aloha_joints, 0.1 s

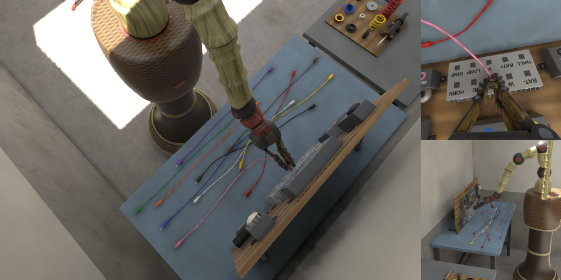R joints -14 11 97 50 2 -34 7, 678 159 140, 81 18 -56, -15 98 11, 11. Torso joints 422. Base. Camera 680 -135 1046, -25 12 -96, 55 83 -4
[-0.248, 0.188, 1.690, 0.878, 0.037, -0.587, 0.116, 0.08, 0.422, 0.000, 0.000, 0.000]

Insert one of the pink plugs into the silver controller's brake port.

[-0.252, 0.256, 1.683, 0.855, 0.052, -0.723, 0.126, 0.00, 0.422, 0.000, 0.000, 0.001]
